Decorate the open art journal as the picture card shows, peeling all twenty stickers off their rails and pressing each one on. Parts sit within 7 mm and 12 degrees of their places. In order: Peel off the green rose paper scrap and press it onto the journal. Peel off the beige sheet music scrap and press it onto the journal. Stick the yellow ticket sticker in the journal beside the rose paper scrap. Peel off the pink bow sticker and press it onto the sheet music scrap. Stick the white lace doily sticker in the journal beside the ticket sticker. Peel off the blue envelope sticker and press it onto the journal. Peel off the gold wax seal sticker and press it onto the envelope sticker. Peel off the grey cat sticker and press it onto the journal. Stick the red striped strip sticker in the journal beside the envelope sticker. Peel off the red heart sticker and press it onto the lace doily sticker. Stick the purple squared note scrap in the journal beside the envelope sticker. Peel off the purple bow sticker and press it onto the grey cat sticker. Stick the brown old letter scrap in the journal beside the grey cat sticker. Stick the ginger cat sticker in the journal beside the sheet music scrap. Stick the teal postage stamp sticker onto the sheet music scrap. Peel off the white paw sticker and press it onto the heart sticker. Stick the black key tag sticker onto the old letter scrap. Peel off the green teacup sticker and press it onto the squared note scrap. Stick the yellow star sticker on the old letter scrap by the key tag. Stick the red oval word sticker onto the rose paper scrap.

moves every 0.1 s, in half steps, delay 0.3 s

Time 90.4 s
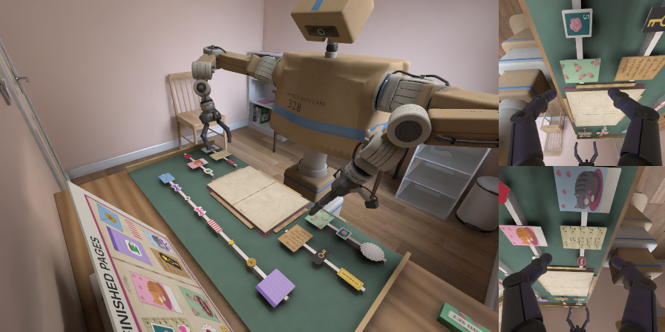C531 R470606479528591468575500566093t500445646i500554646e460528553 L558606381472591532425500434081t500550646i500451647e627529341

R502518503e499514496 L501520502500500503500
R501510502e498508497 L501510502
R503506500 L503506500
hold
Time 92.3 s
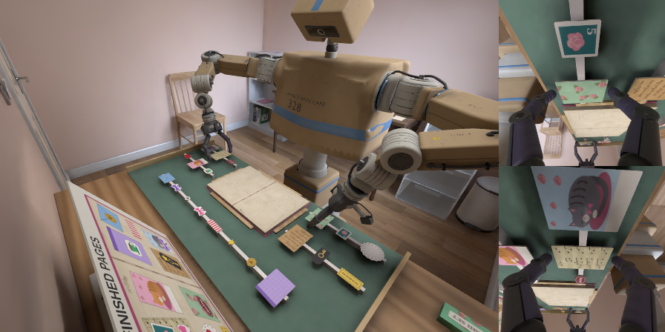C531 R471617479528591468575500566094t500445646i500556647e458533551 L558617380472590532425500434081t500549646i500451646e626536340

R500496500 L501496502i500505500
Ri500496500 Li500505500
Rt500502500i500496500 Li500504500
Ri500496500 L500498500t500499500
Rt500502500i500496500 Lt500498500
Rt500498500i500499500 Li500504500
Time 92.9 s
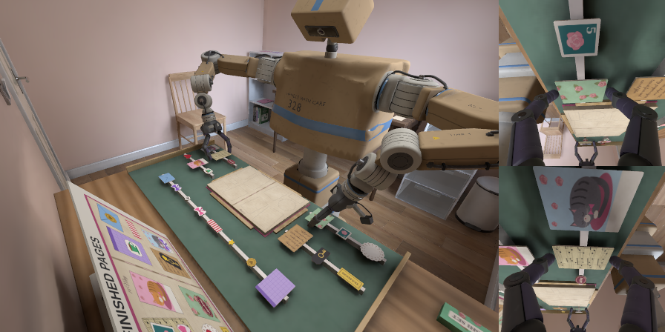C531 R470617479528591468575500566086t500449646i500552647e458532551 L558617380472590532425500434072t500545646i500456646e626536340

Rt500500501i500497500 Lt500498500
L501498502t500498500i500505500
Rt500502500i500495500
Rt500502500 Lt500498500
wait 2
L501494502
L501490502
L503480500
L500472503
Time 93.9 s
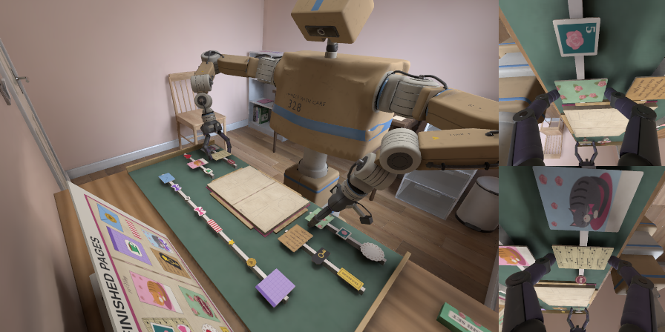C531 R471617479528591468575500566082t500451647i500549647e458532551 L558617381472590532425500434069t500543646i500458647e626536340

L484474519500502500500
L466484541
Rt500502500 L449490558500504500500e413490498
L442490566500506500500
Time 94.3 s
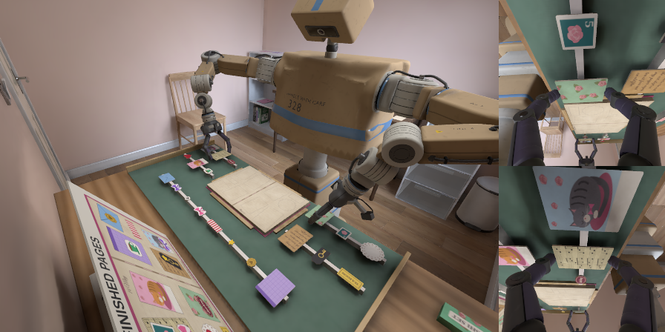C531 R471617479528591468575500566082t500451647i500549647e458532551 L557613381471590532425500434069t500544646i500458647e626534340

L437492573500506500500
Ri500496500 L437494573500506500500
L439498571500506500500
L441500567
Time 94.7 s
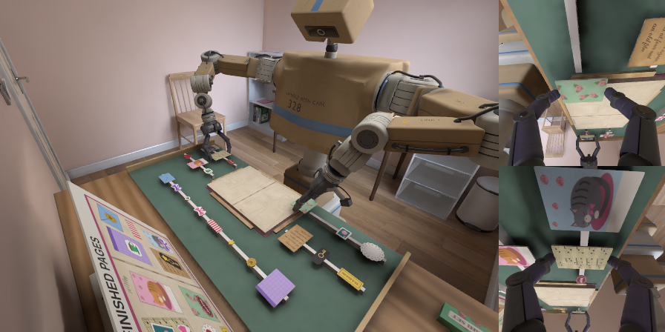C531 R470617479528591469575500566081t500450647i500548647e458533551 L546611393473591533423500436069t500544646i500458647e611532340

L447504563501504502500
L457506552500504503500e432504533
Re498498497 L476512531
L493516510
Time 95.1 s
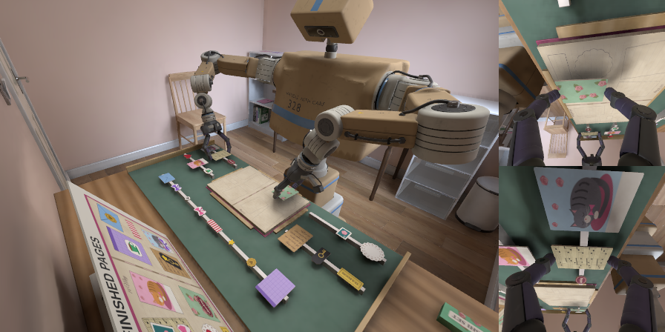C531 R470617479528591468575500566081t500450647i500548647e458533551 L533612407475591533421501439069t500544646i500458647e589532345

L503510500501500502500
L503506498
hold
L503498500
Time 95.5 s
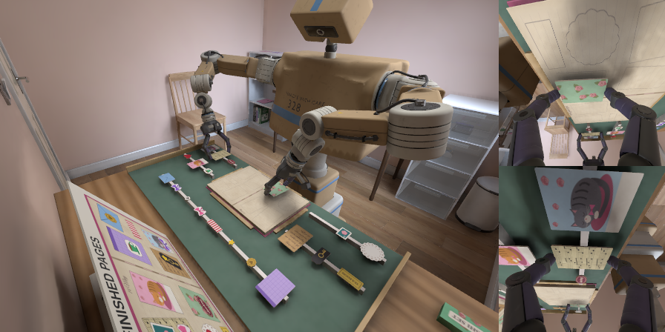C531 R470617479528591468575500566081t500450646i500548647e458532551 L528615412475591534420500441069t500544646i500458647e580534350

Li500503500
Lt500499500i500501500
Lt500501500i500499500
Lt500504500i500497500
